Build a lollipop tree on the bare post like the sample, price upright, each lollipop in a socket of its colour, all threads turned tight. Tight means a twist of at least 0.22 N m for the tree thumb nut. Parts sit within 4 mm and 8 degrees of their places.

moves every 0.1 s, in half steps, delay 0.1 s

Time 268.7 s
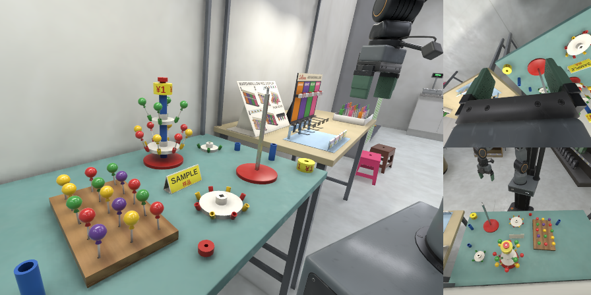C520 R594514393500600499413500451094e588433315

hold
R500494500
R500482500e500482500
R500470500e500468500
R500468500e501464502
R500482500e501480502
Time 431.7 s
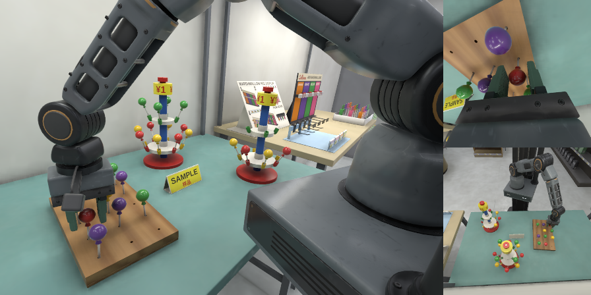C520 R443577342500600500418500443033e503468335

hold
hold
R502496499
R502480501
R502460506
R503436520
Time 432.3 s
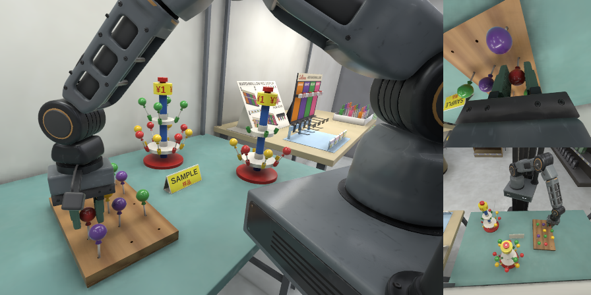C520 R443576342500600500418500443027e504467335

R507420535499498498500
R513416559497498497500
R519428580497500495500
R527444594497500495500
R534458598497500495500
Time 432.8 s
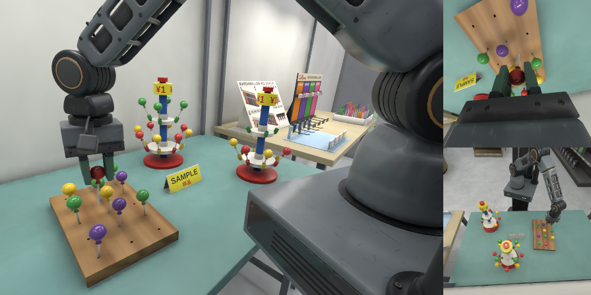C520 R445557353502600499418501443027e511457340

R541474599496502493500
R545486600496502491500
R549496599494502491500
R555502597494502491500
R561510598494502491500
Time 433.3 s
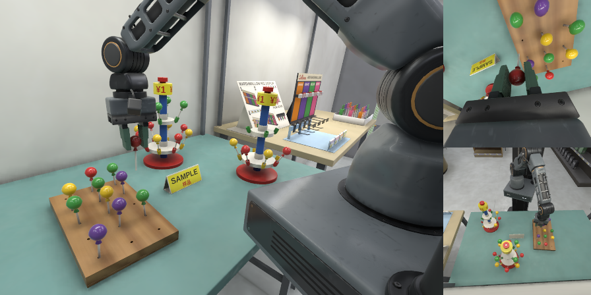C520 R456551379508600494418503443027e517455353

R562514595494500491500
R564514593492500492500
R565516588492502492500
R567516588494502493500
R571516587494500493500
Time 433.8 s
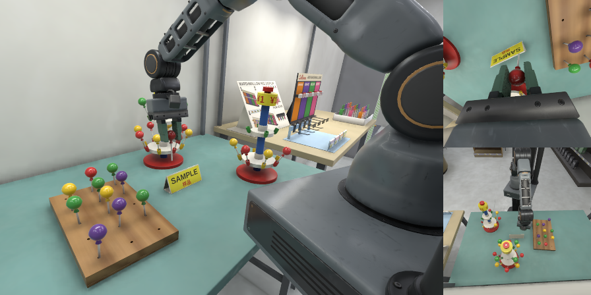C520 R472554404515598486417505444027e521459367

R571514587494498491500
R572512586496500491500
R574510586496500491500
R578506583496498493500
R578502583497498490500
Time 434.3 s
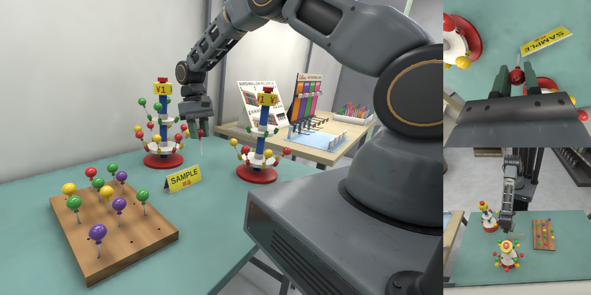C520 R490557426521596481418507444027e527467380

R577498581499498490500
R579496578499498490500
R578494575501498489500
R573496564502498491500
R561498550502498491500
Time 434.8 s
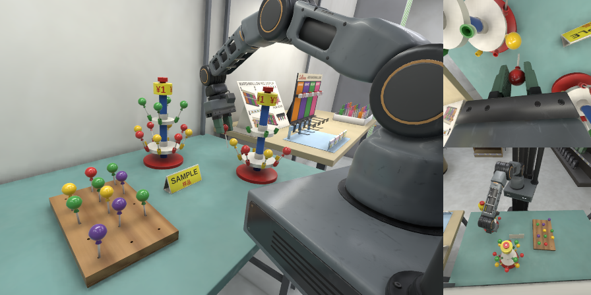C520 R511557447530593480419513442027e535476391

R543504530502500493500
R526510514
R511508503
hold
R500500500
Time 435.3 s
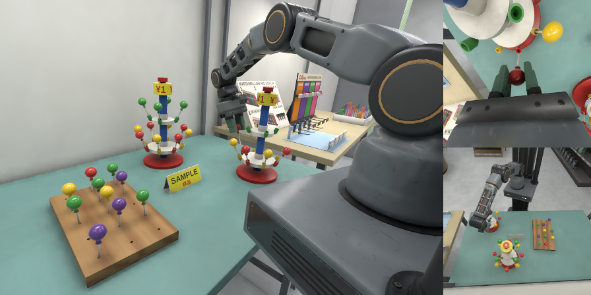C520 R521558455534592481420517442027e539480394

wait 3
R503510497499500498500
R507522494499498496500
R508528492
R508526492
R509524494
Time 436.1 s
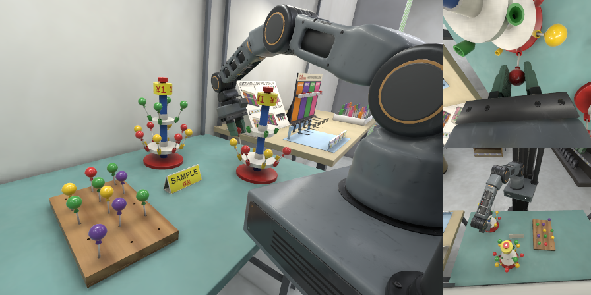C520 R522562453535592481421518441027e539481394

R507520496
R505512497
hold
hold
hold
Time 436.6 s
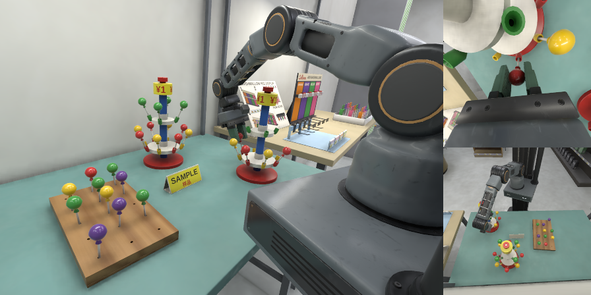C520 R523566452535592481421518441027e539481395

R500500500500500500517
hold
hold
hold
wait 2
R497490503
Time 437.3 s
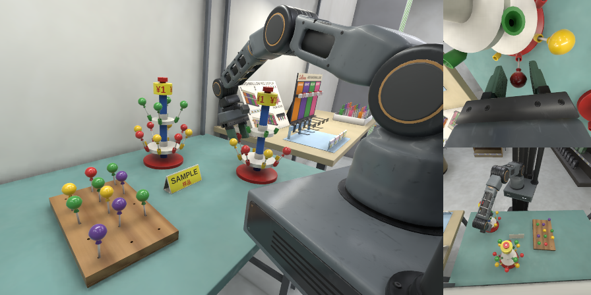C520 R523566452535592481421518441044e539481395

R489472507
R475456498
R456446483502500501500
R438450461503500503500
R424466439503500505500
